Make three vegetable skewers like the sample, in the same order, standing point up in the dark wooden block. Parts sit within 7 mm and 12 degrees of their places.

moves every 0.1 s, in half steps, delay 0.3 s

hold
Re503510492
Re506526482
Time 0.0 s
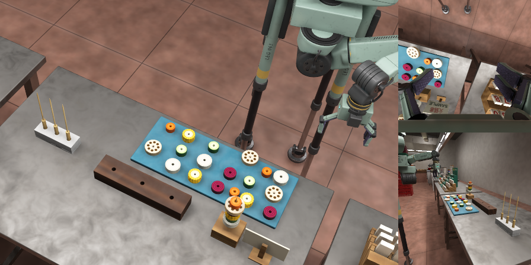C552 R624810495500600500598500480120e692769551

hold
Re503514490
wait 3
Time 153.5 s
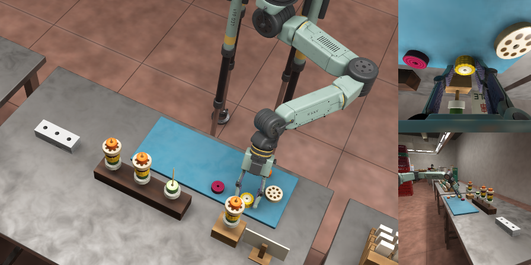C552 R560855467484587452595500469044e644804548

hold
hold
R500482500
R500462500
R496432499500502500500
R488412499500504500500
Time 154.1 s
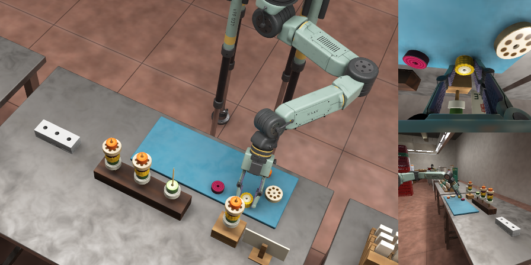C552 R560855467484587452595500469039e644803548

R473402499500506500500
R457402500500508500500e465452480
R440410496500508500500e454460472
R427422496500506500500
R414432497500506500500
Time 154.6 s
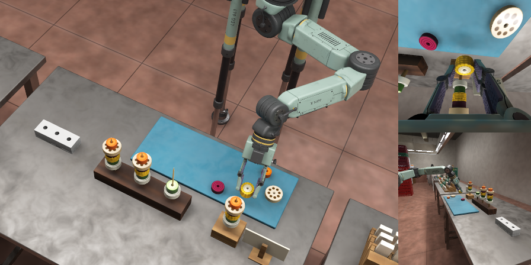C552 R558838467483586453594501467039e642795547

R411444497498506499500
R407448496498506499500
R402450495499506502500
R404452496499506502500
R404450496499506502500
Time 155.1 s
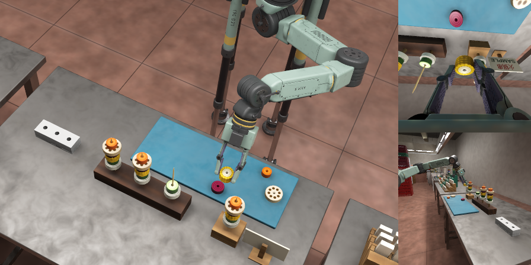C552 R539819466480587454592500461039e627784539

R407452496500506500500
R414456497500506500500
R434466497
R458476498497502500500
R481488498499502502500
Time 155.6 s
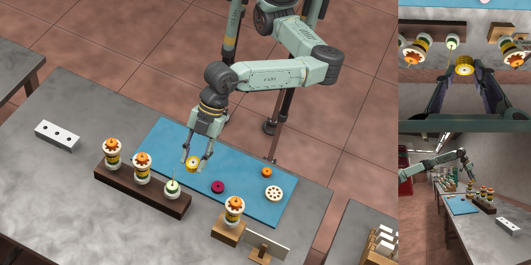C552 R514806465478587455590500456039e605777532

hold
hold
hold
R500508500
R498518499
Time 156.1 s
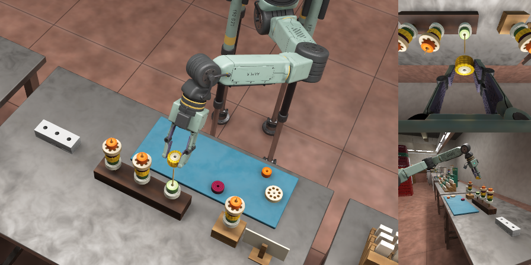C552 R504800465476587456589501454039e595774531

R498528499
R500532500
R500532500
R500530500
R500540500
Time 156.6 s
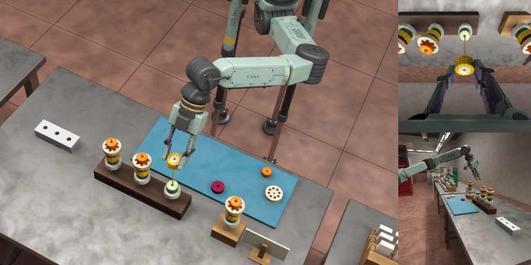C552 R504804464476587456589501454039e596775531

R500554500
R500564500e512536491
R499568502
R499566502
R500556503
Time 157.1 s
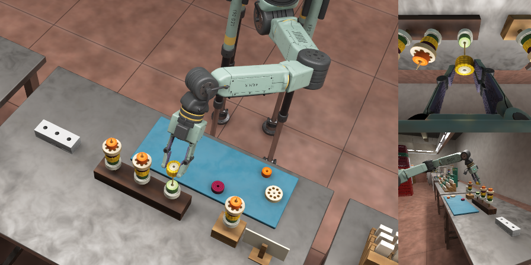C552 R504816464477587456589500454039e599782529

R502538501
R502524501500500500512
R500510500
hold
hold
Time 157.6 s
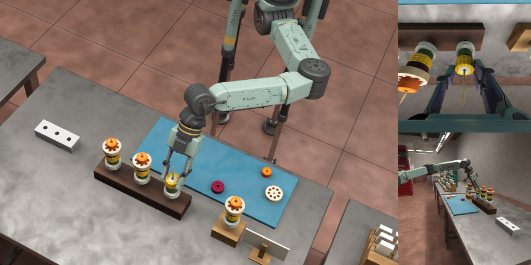C552 R504829465476587456589501454039e600787528

hold
hold
R512498520
R525500540
R553514546500496500500
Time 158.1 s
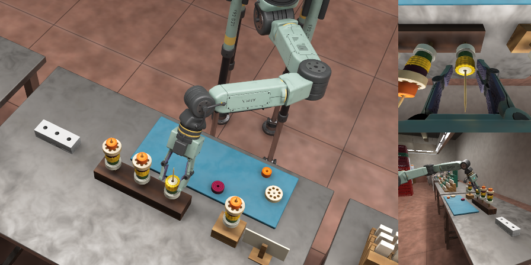C552 R504830465476587456589501454051e600788528

R575534538500492500497
R593552527501492498500
R597558522501494498500
R597560519501494498500e587534535
R592558515501494498500
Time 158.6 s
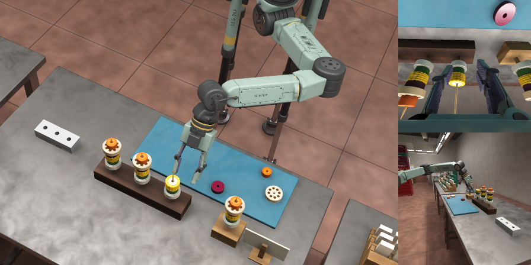C552 R515834474478586454590500457050e612788531

R568544510500496500500
R545528507
R522514504501498498500
R509504502
hold
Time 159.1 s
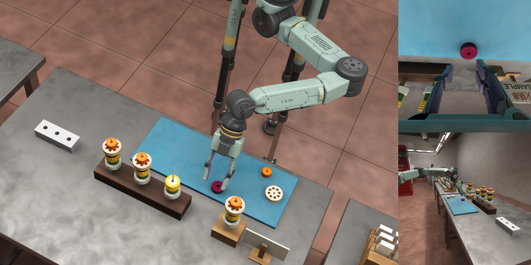C552 R538848478480586453592500461048e634796540

R500500500
R498502499
R500512500
R500526500
R502532501
R499532502
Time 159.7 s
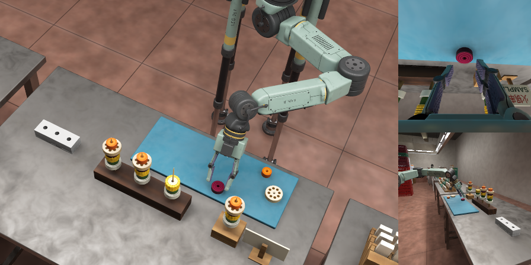C552 R539849478481587454592500462048e634796540

R500520503
hold
hold
R500500500500500500486
hold
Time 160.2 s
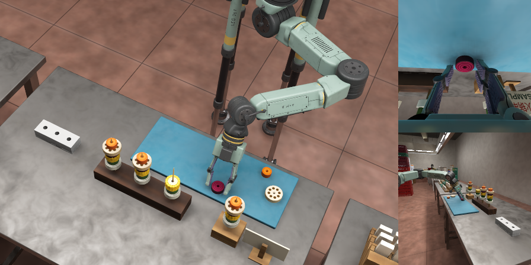C552 R539855478481587454592500462048e634799540

hold
hold
hold
hold
hold
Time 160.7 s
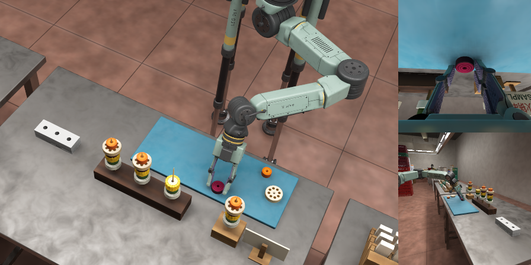C552 R539855478481586454592500462038e634799540

hold
R500482500
R498462499
R485438496500502500500
R466422494500504500500
R452412493500504500500
R446412494500504500500e450462479
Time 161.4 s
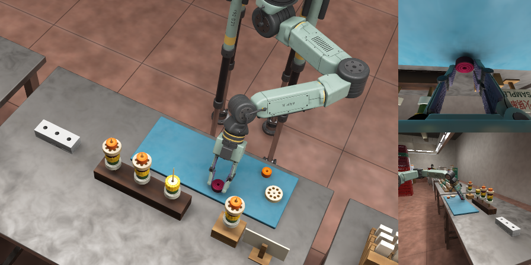C552 R539850478481587454592500462037e633795540

R445412493
R443412491500504500500
R445414490
R443416489
R443418486500504500500
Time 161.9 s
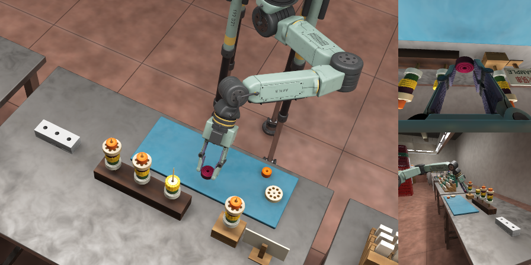C552 R526828476480587454591500459037e621784536

R440420479
R442430467497504500500
R445444460497504500500
R459468461
R476486469499502502500
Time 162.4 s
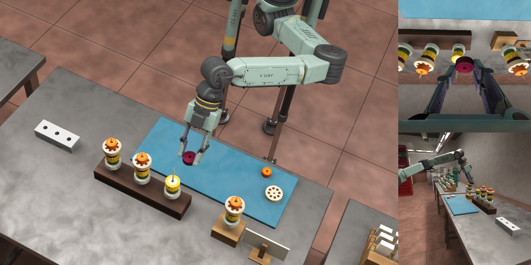C552 R511807472478587456590500456037e604775532

R491496483
hold
hold
R501502498
hold
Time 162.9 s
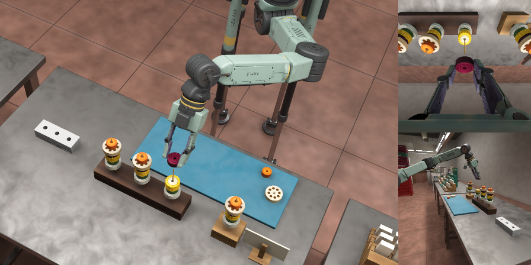C552 R504801465477587456589500454037e595774531

hold
hold
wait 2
R500508500
R500516500
R498526499
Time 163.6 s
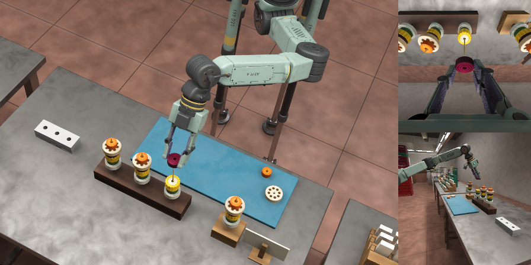C552 R504801465477586455589500454037e596774531

R498528499
R500532500
R502532501
R500546500
R500558500
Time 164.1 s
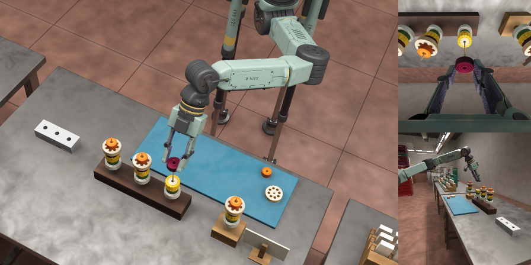C552 R504806464477586455589500454037e596776531

R500566500
R499562502
R499546502
R500528500500500500511
hold
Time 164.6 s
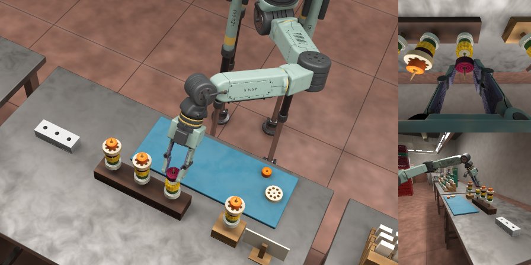C552 R504821465477586455589500454037e599782529

hold
hold
hold
hold
hold
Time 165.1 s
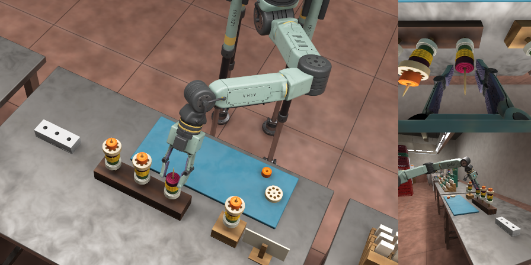C552 R504825465477586455589500454048e600784529

hold
R499500502
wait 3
R504498505e501504498
R507498513e510504500
R513498523
R522500530500500500503
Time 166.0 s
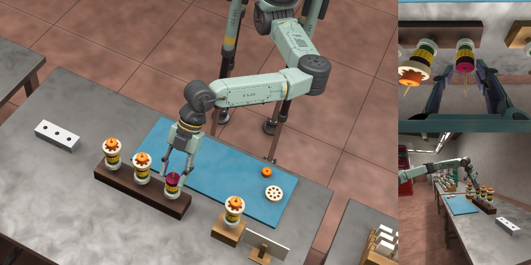C552 R504825465477586455589500454048e600784529

R548508532500496500500
R576518526501490498500
R595526515501490498500
R602532508500492500500
R603534504502492501500
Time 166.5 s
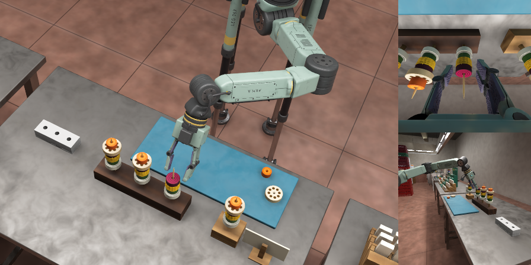C552 R511826471478586454590500456051e610784531

R604534502503492500504
R603536501501492498500e578526540
R603536501500492500506
R603536501500490500500
R606534501501490498500
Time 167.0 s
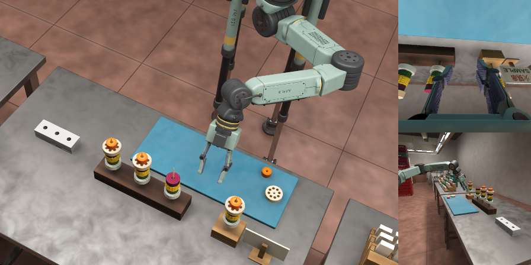C552 R534833473481586453593500462051e628787538

R603534501501490498500
R603536501503490500504
R600534502502492501500
R593530501500492500500
R570522501e533520539
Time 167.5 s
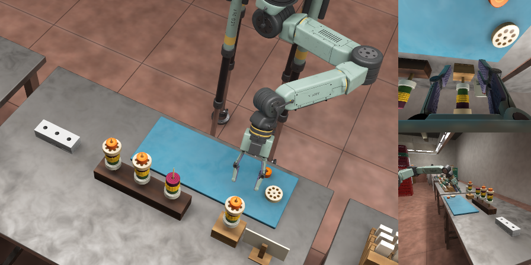C552 R561842474485586452595500470057e646793551

R546516500501496498500
R523508500
R508502499500498500500
hold
R497500500
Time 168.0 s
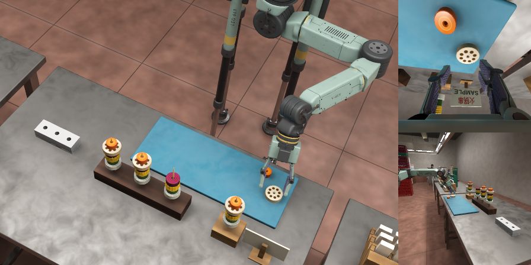C552 R581849474488587452597500475061e657798563

R499502502
R500514500
R500526500
R500532500
R500532500
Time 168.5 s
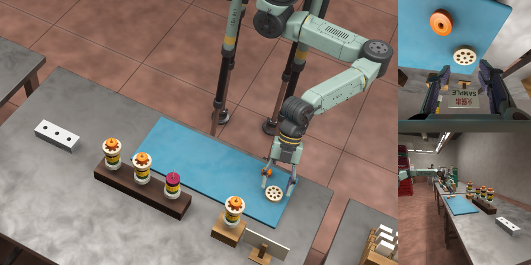C552 R582849474488587451597500476061e657798563

R500520500
hold
hold
R500500500500500500487
hold
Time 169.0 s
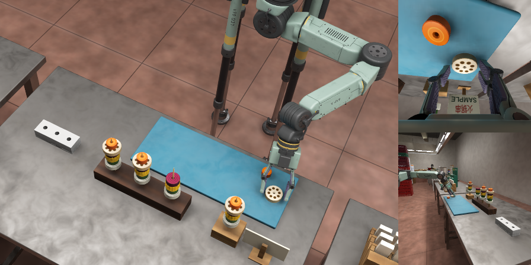C552 R582856474488587451597500476061e657802563

hold
hold
hold
hold
hold
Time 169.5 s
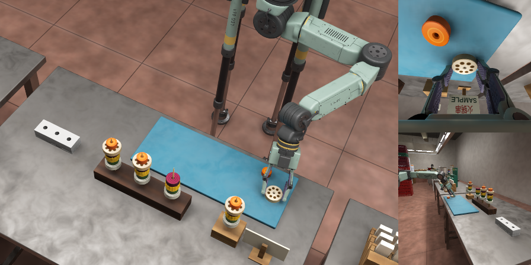C552 R582856474488587451597500476050e657802563

hold
R500482500
R496462499
R470442497500504500500
R439436493500508500500
R419434490500510500500
R412436490500508500500
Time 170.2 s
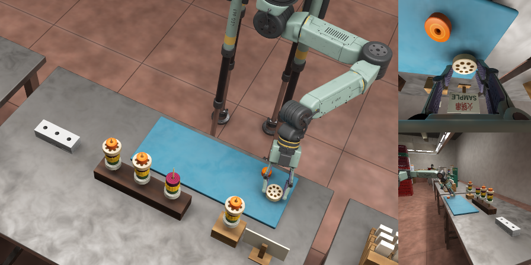C552 R581852474488586451597500476050e657800563

R409440490500506500500e440466446
R406440488500506500500e436472445
R406442488500508500500
R406440488500508500500
R405440489499508502500
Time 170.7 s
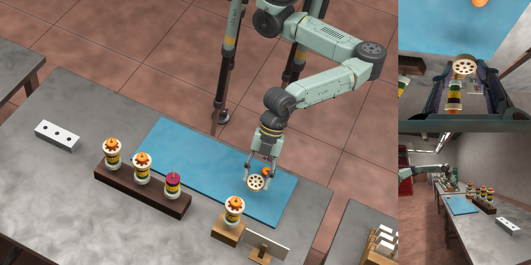C552 R562836472485587452595500469050e646790551

R407442489497508500500
R405440489497508500500
R405440489500508500500
R405440489500508500500
R407444489500508500500
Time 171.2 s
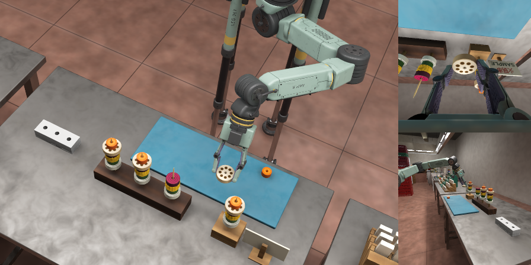C552 R538821469481587454593500463050e628782540

R407442489499508502500
R413446491499508502500
R435458493497506500500
R458474495
R481486495499502502500
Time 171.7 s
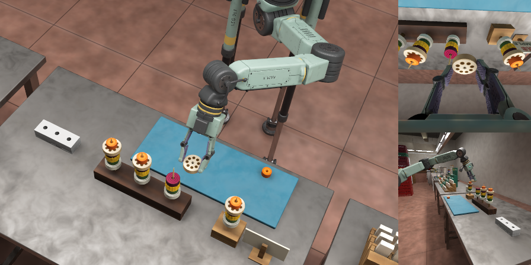C552 R514806466478587455590500457050e605775533

hold
R500500500
hold
R500502500
R500512500
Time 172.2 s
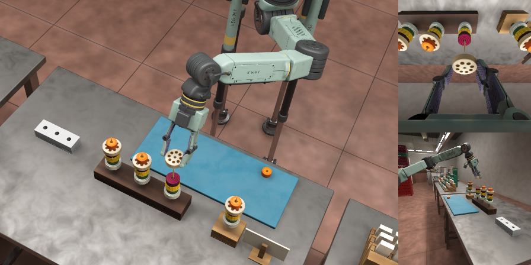C552 R504799465476587456589500454050e595772532

R500522500
R500534500
R500538500
R500538500
R500534500
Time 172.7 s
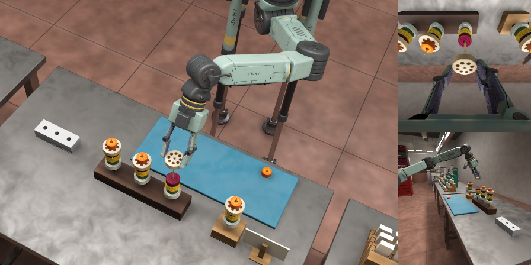C552 R504802465476586456589500454050e596773531

R500536500
R499542502
R500548500
R500546500
R500532500
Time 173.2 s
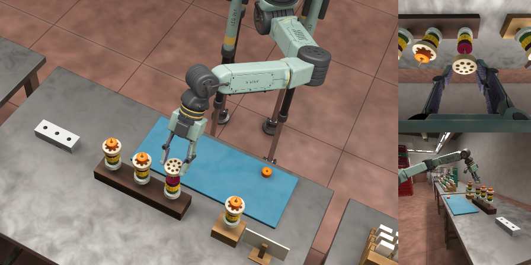C552 R504812465476586455589500454050e598778530

R499522502501500498512
hold
R500504500
hold
hold
